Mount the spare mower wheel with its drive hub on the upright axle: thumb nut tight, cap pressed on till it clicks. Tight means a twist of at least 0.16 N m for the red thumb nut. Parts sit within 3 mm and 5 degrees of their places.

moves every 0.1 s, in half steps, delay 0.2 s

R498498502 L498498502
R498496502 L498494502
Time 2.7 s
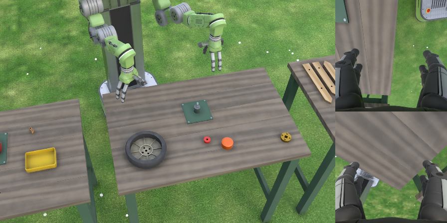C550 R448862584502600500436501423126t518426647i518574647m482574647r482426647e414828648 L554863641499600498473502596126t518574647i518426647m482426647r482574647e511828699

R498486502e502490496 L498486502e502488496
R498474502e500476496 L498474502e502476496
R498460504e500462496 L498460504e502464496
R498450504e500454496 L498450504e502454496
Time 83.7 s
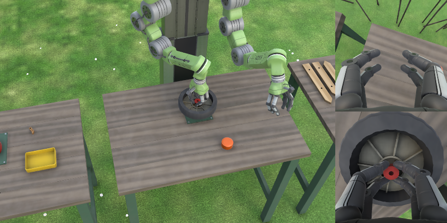C550 R534875577500600499439500579007t519489646i518512646m482511646r482489646e485834633 L628850543519588457413495451044t518530646i518470646m482470646r482530647e591840627

R498498504500620500500e502498498
R498498504500620500500e502498498
R498498504500620500500e502500498
R498498504500618498500e502500498
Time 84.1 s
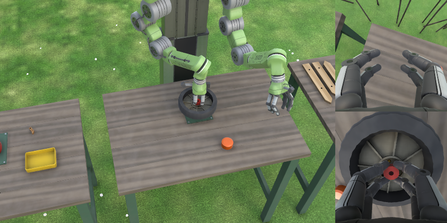C550 R534875577500600499518501598007t519489646i518512646m482511646r482489646e485834633 L628850543519588457413495451044t518530646i518470646m482470646r482530647e591840628

R498498504500618498500e500498498
R498498504500618500500e500496498
R498498504500618500500e502498498
R500498504500618500500e502502498
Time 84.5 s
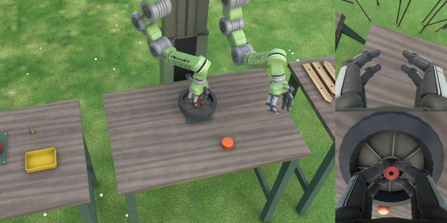C550 R533875577500600500585500553007t519490646i518512646m482511646r482489646e485834633 L628850543519588457413495451044t518530646i518470646m482470646r482530647e591840628

R500498504500620498500e500502498
R500498504500620498500e500500498
R500498504500618500500e500500498
R500498504500618500500e502498498
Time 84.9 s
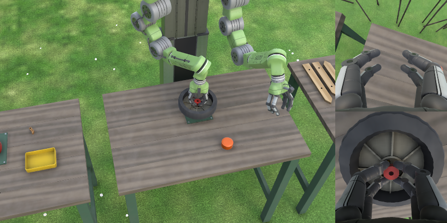C550 R533875577500600500596500473006t519490646i518512646m482511646r482489646e485834633 L628850543519588457413495451044t518530646i518470646m482470646r482530647e591840628

R500498502500618500500e500500498
R500498502500618500500
R500498502500618500500
R500498502498610500500
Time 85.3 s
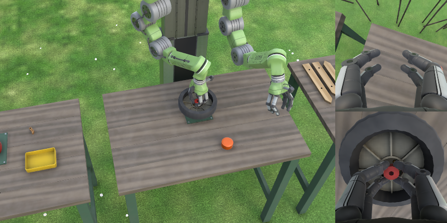C550 R533875577500600501545501411006t519490646i518512646m482511646r482490646e485835633 L628850544519588457413495451044t518530646i518470646m482470646r482530647e591840628

R500498502498574500500t499512494i501481491m501482491r501518491
Ri501481491m501482491r501518492
hold
hold
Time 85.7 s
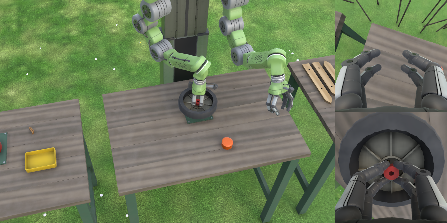C550 R533875577500600500483500401006t519490646i518512646m482511646r482489646e486838632 L628850544519588457413495451044t518530646i518470646m482470646r482530647e591840628

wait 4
R500496502t499512495i501481491m501482491r501518492
R500494502t499509496i501486494m501486494r501514494
Rt500503499i500495498m500495498r500505498
Rt500499500i500501500m500501500r500499500
Ri500501500r500499500
Rt500499500i500501500m500501500r500499500
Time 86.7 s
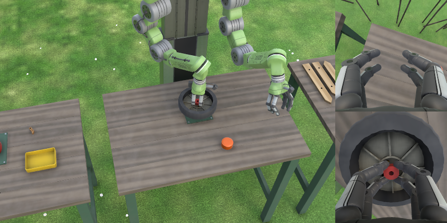C550 R533875577500600500484500401009t519488646i518514646m482512646r482488647e486838632 L628850543519588457413495451044t518530646i518470646m482470646r482530647e591840628

Rt500498499i500502499m500502499r500498499
R500498502t500494499i500505499m500505499r500494499
Rt500491500i500508500m500509500r500490500
Ri500506501r500492500
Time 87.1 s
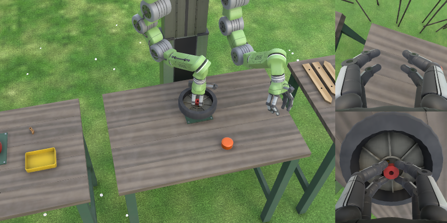C550 R534874577500600500484500401015t519485646i518516646m482515646r482485646e486838632 L628850544519588457413495451044t518530646i518470646m482470646r482530647e591840628

Rt499497501i500503501m500504501r500496501
R498500502500494500500
R498500502500456500500
R500498502500412500500r500501500e496478504 Le500502498
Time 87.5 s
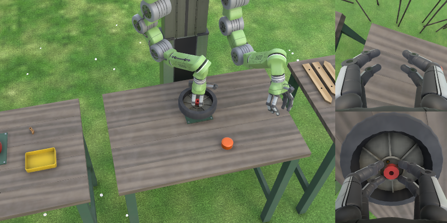C550 R534874577500600500485500401028t518478647i518522647m482522647r482477647e486838632 L628850544519588457413495451044t518530646i518470646m482470646r482530647e591840628

R500498502500388500500
R500498502500384500500
R498500502500384500500
R498498502500384500500
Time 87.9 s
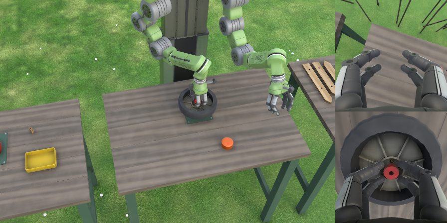C550 R534874578500600500552500414028t518478647i518522647m482522647r482478647e485834633 L628850544519588457413495451044t518530646i518470646m482470646r482530647e591840627

R498500502500382500500
R500498502500382500500e500490500
R500500502500384500500
R500498502500384500500e502500498 Le498496502
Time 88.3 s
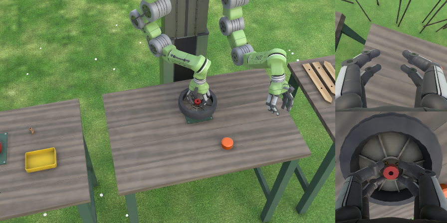C550 R534874578500600500598500480028t518478647i518522647m482522647r482478647e484830634 L628850544519588457413495451044t518530646i518470646m482470646r482530647e591840627

R498500502500384500500e502504498
R498498502500384500500
R498498502500382500500e500496498
R498498502500382500500e502500498
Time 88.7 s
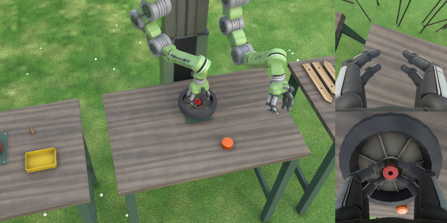C550 R534874578500600500582500558028t518478647i518522647m482522647r482478647e484830634 L628850544519588457413495451044t518530646i518470646m482470646r482530647e591840628

R500500500500382500500e502504498
R500498502500384500500e502500498
R498500502500384500500
R498500502500382500500e498498502
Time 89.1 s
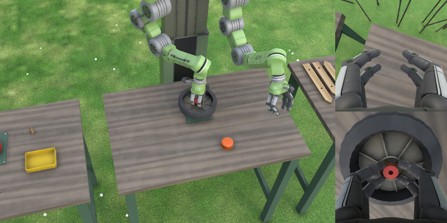C550 R534874577500600500513500599028t518478647i518522647m482522647r482478647e484830634 L628850544519588457413495451044t518530646i518470646m482470646r482530647e591840627

R498498502500382500500e500506498 Le500494502
R500498502500382500500
R500498502500384500500e500498500
R498502504500384500500t500503500i500497500m500497500r500504500e500500502
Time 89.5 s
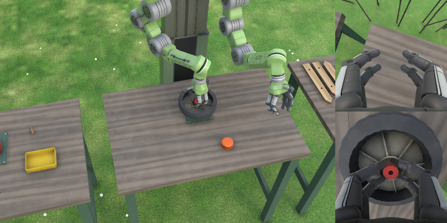C550 R534874577500600500436500577028t518478647i518522647m482522647r482478647e484829634 L628849543519588457413495451044t518530646i518470646m482470646r482530647e591839628

R498500502500382498500t500506500i500495500m500494500r500506500e500504500
R498500500500384498500i500495500r500506500e500502500
R500500500500382500500t500506500i500495500m500494500r500507500e500502498
R500500502498388500500t500505500i500495500m500494500r500507500e500502500
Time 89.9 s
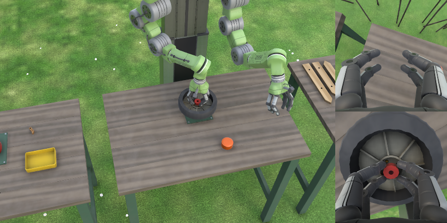C550 R534875577500600500400500506018t518484647i518518647m482518647r482483647e484830634 L628850544519588457413495451044t518530646i518470646m482470646r482530647e591840628

R500500502500412500500t500505500i500495500m500494500r500507500
R498500502500444500500t500500499i500494500m500499499r500507499
R498502502500480500500i500494500r500508499
R498502502500512500500t500499499i500493499
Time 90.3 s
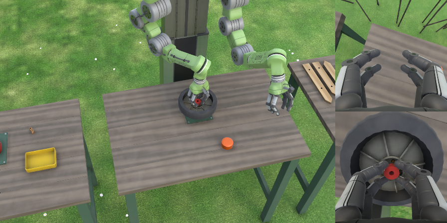C550 R534874577500600500415500447011t519487647i518514647m482515648r482488648e484829634 L628850544519588457413495451044t518530646i518470646m482470646r482530647e591840628

R498500502500556500500i500492499
R498502502500594500500i500492499m500499500
R500502502500616500500t500502500i500494498m500496499r500508497
R500502502500620500500t500507498i500486494m500489496r500516493
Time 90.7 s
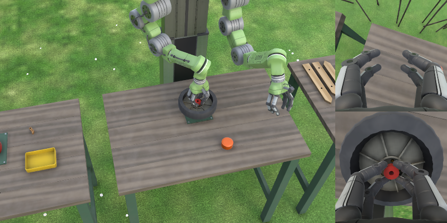C550 R534875577500600500403500476010t519485646i518512648m482516647r482490649e484831634 L628850544519588457413495451044t518530646i518470646m482470646r482530647e591840628

R500502504500620500500t500512495i500479489m500481492r500523488e502514498
R498502504500620500500t500513494i500476488m500480491r500525487e500502500
R500500504500620500500
R500500504500618500500e502504498
